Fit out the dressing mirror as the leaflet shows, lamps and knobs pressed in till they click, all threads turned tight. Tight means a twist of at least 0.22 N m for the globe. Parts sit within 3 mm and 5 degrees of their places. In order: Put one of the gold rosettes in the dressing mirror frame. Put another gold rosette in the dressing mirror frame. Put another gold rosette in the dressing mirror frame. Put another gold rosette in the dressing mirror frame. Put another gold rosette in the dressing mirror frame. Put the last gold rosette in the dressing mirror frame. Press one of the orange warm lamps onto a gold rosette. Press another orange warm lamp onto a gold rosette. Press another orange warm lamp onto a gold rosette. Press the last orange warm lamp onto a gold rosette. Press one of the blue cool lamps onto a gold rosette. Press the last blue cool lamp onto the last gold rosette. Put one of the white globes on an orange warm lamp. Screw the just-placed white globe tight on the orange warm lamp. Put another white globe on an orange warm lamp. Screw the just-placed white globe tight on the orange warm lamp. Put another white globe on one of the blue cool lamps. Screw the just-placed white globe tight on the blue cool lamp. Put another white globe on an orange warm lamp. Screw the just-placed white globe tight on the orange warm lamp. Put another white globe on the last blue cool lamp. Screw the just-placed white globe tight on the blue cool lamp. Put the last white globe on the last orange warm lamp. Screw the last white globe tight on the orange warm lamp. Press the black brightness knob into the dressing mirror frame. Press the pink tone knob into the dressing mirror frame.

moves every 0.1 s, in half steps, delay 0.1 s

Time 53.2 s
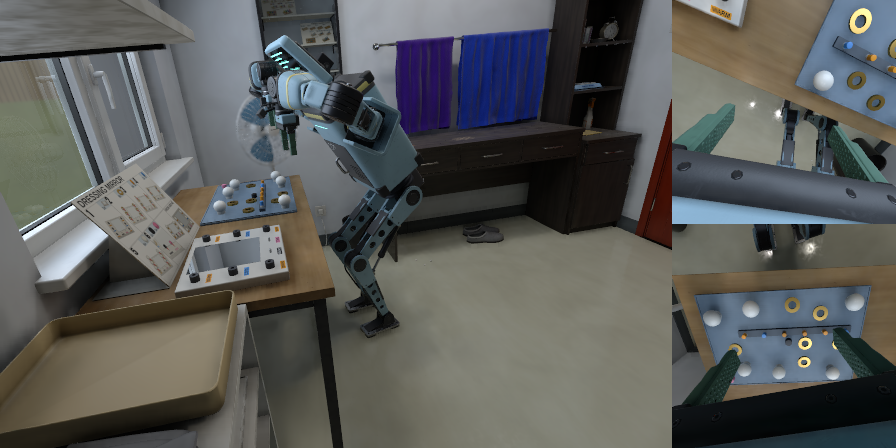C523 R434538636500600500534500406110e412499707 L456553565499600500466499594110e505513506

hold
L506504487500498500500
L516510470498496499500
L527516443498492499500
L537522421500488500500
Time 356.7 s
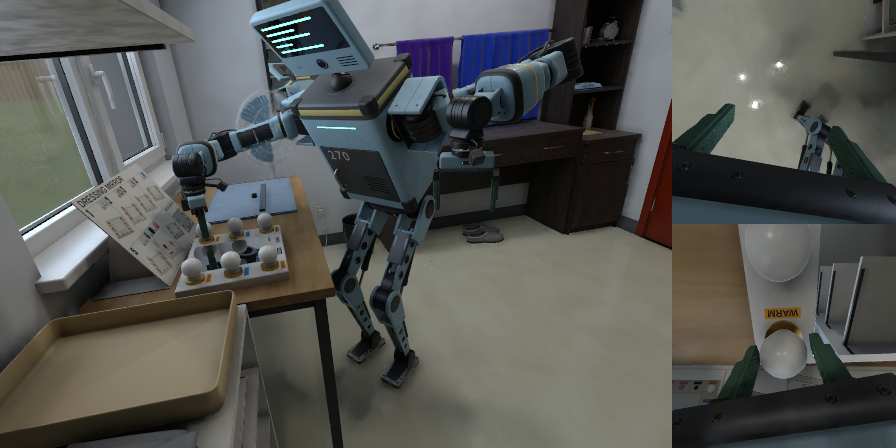C523 R388598504500600500543500410057e390546581 L569574444500600500406500534110e635500483

R500500500500572500500
R500500500500596500500
R500500500500606500500
R500500500500606500500
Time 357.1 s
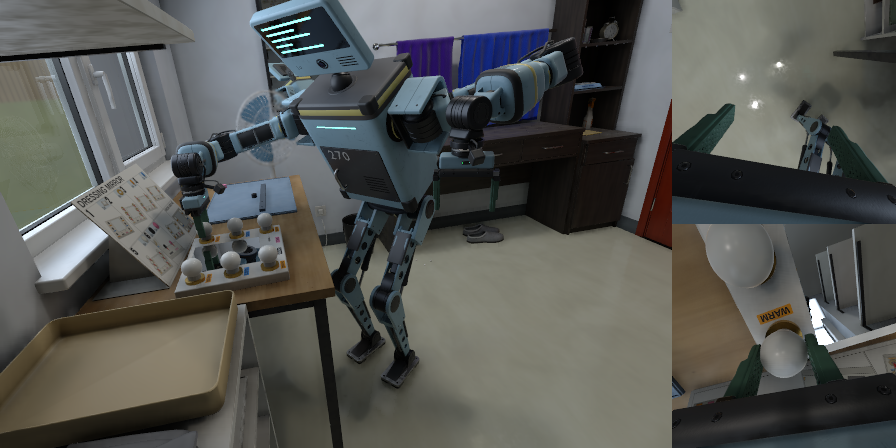C523 R388598504500600500499500400049e391547581 L569574444500600500406500534110e635500483

R500500500500608500500e500502500
R500500500500608500500
R500500500500606500500
R500500500500606500500
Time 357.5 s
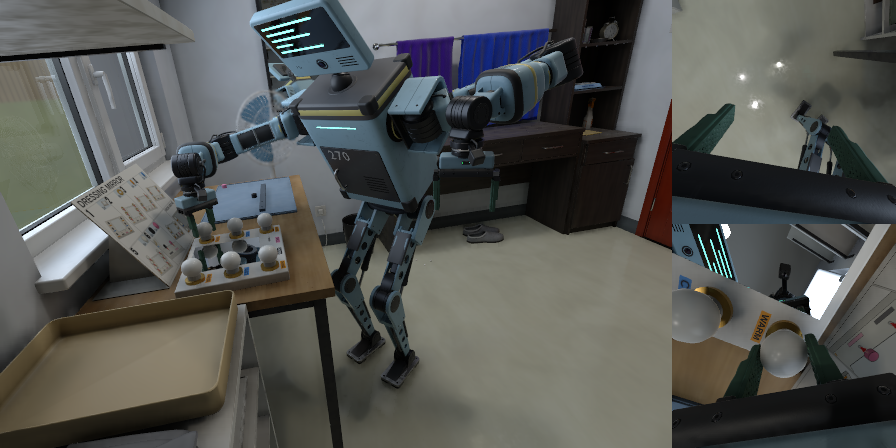C523 R388599504500600500428500430049e391548581 L569574444500600500406500533110e635501483

R500500500500606500500
R500500500500608500500
R500500500500608500500
R500500500500608500500
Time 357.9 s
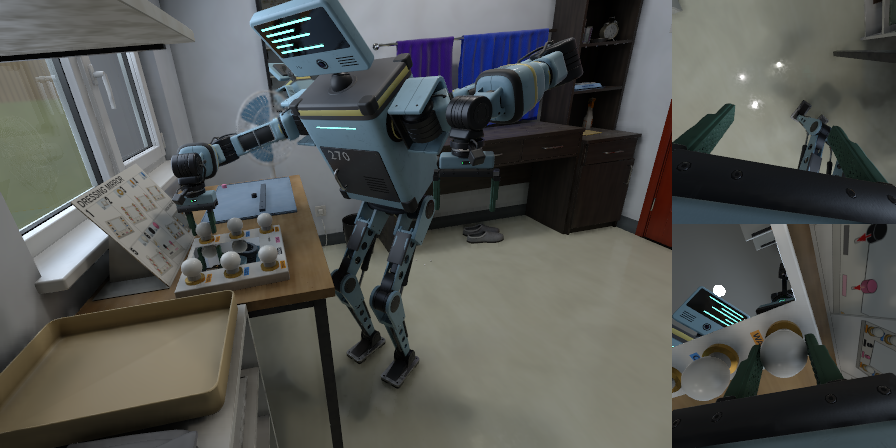C523 R388599504500600500400500502049e391551581 L569574444500600500406500533110e635501483

R500500500500608500500
R500500500500608500500
R500500500500608500500
R500500500500606500500e501506498
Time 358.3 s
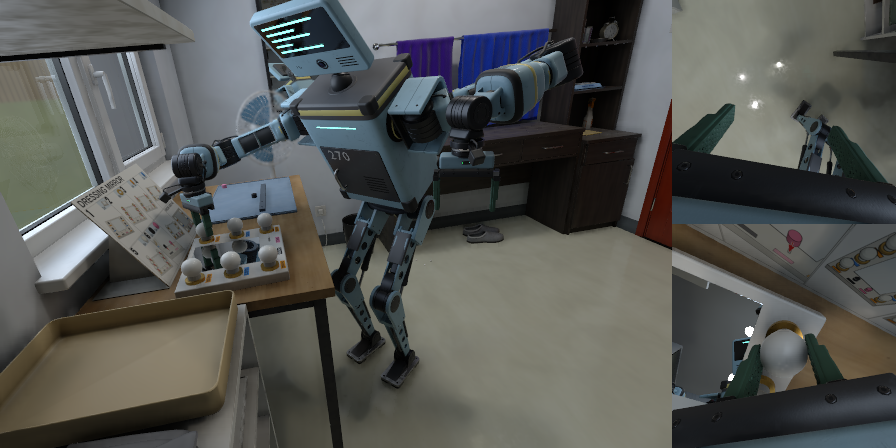C523 R388599504500600500431500573049e392553581 L569574444500600500406500533110e635501483

R500500500500606500500
R500500500501608498500
R500500500501608498500
R500500500500604500500
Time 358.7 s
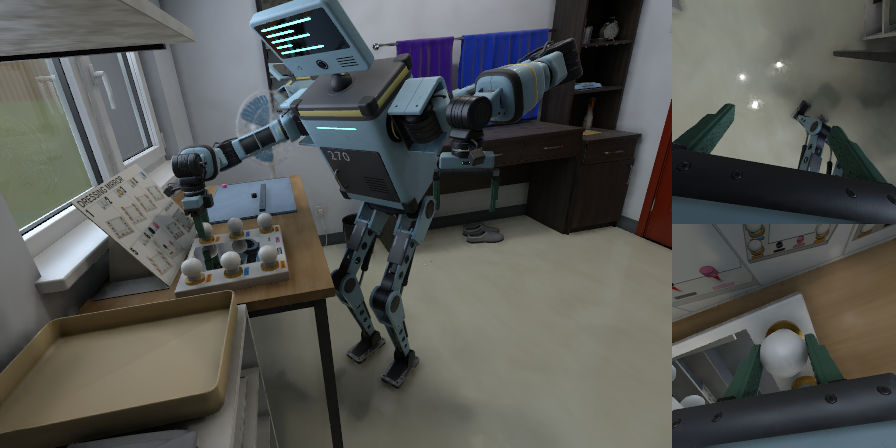C523 R388599504500600500504500600049e393555581 L569574444500600500406500534110e635501483

R500500500502584501500
R500500500500562500500
R500500500500536500500
hold
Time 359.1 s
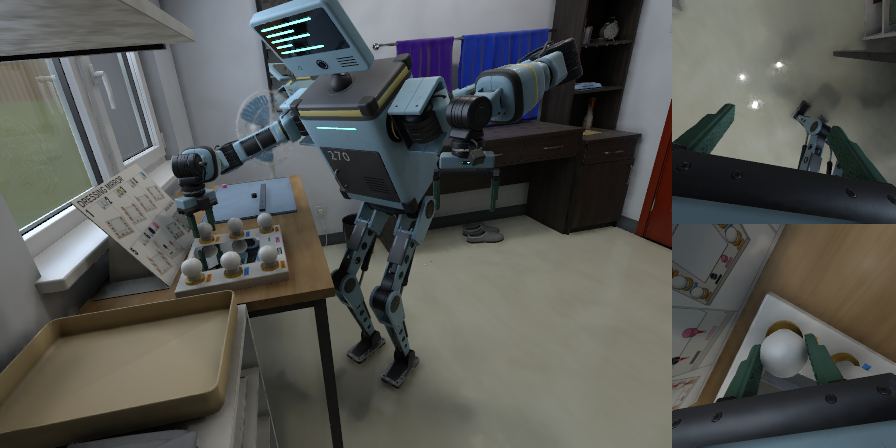C523 R388599504500600500561500579048e394558580 L569574444500600500406500533110e635501483

hold
R500500500500502500515
hold
hold
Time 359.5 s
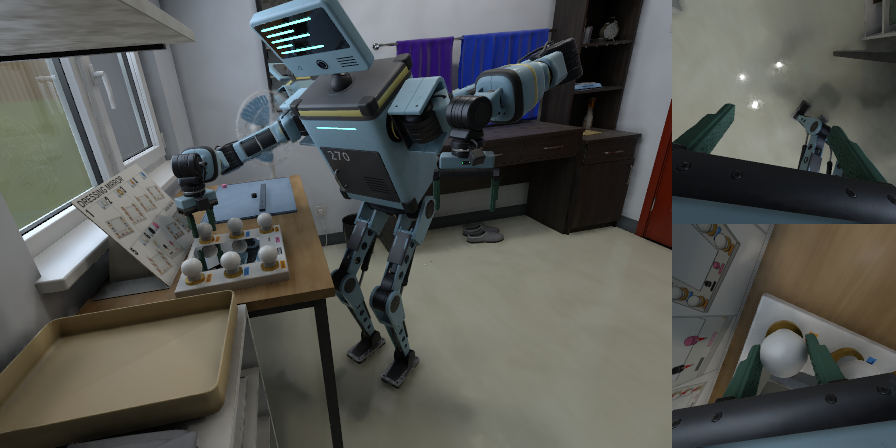C523 R388599504500600500565500576057e394558580 L569574444500600500406500533110e635501483

hold
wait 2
R500496500
R500478500
R499458502e492476497
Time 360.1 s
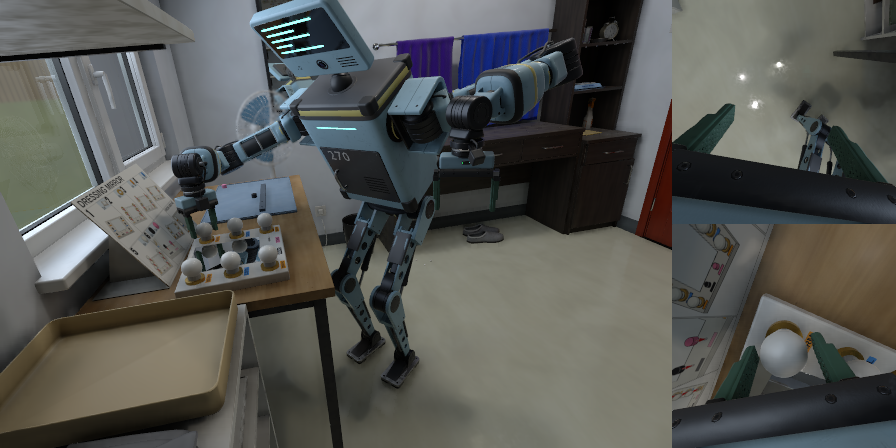C523 R388599504500600500565500576063e394558580 L569574444500600500406500534110e635501483

R497442505500498500500e486454503
R493434514500496500500e481438514
R480442542500494500500e479442541
R467456572500490500500
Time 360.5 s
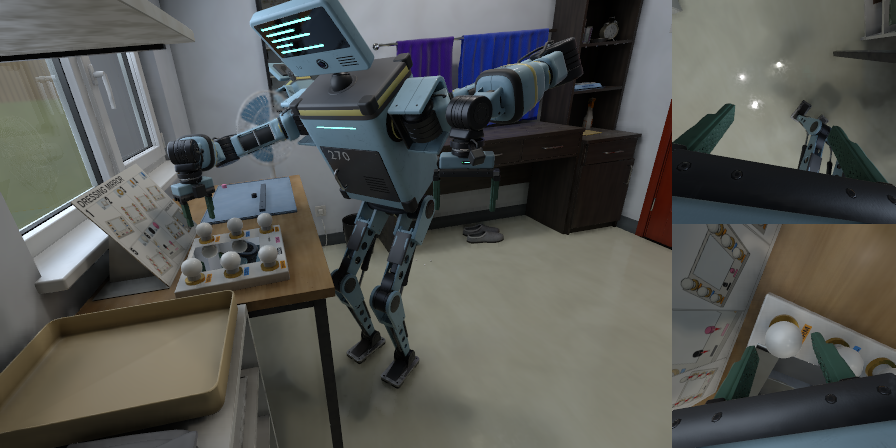C523 R387585507500600500564500577063e390546584 L569574444500600500406500533110e635500483

R460468594500484500500
R460478604500478500475
R467488608501476498500
R471490609501476498500
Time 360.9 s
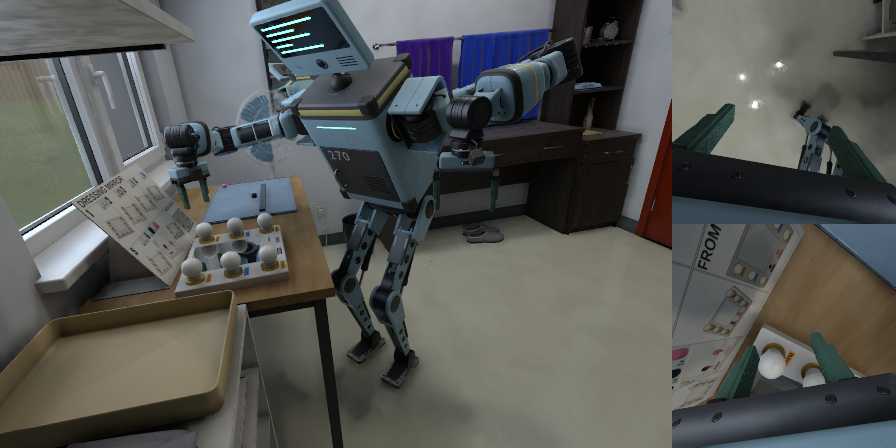C523 R379579527500600499553501585047e388543605 L569574445500600500406500534110e635500483

R477494611502476501500
R484496611502476501500
R492500611503476499500
R498498613501476498500
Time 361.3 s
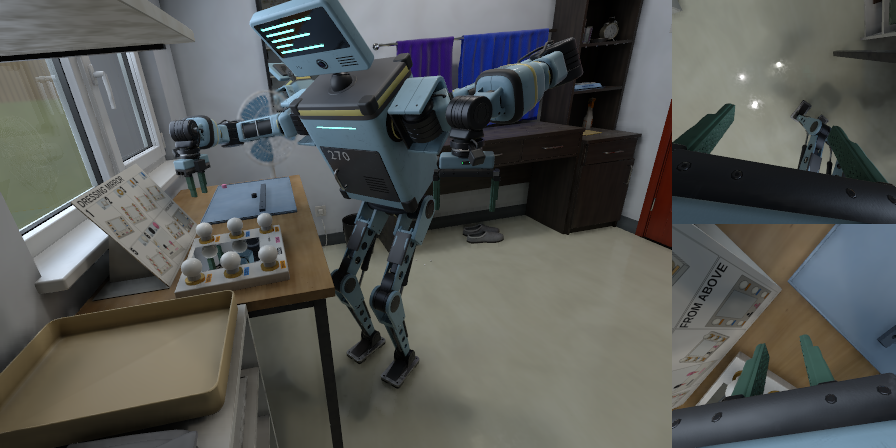C523 R374578551500600500537500593038e393539627 L569574444500600500406500533110e635500483

R505498613500476500500
R510500612500476500500
R518500612501476498500
R525498607501476498500
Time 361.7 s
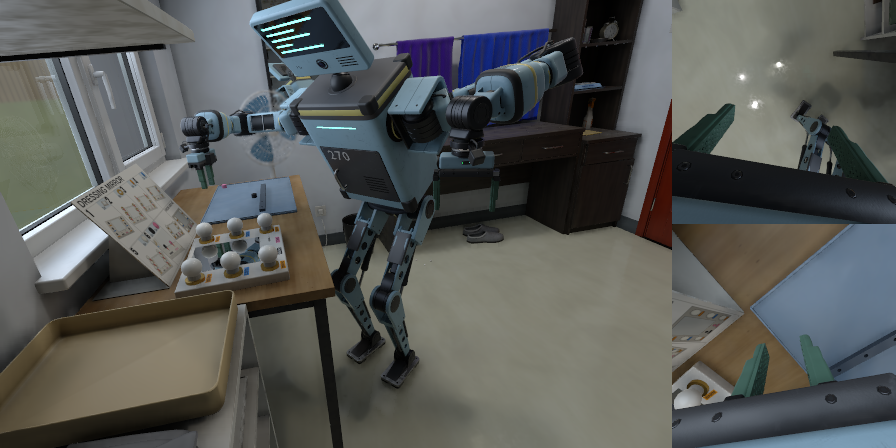C523 R375579572500600500522500598038e401532644 L569574444500600500406500533110e635500483

R534498606502476501500e585450585
R539502605502476501500
R545506604501476498500
R549510602501476498500
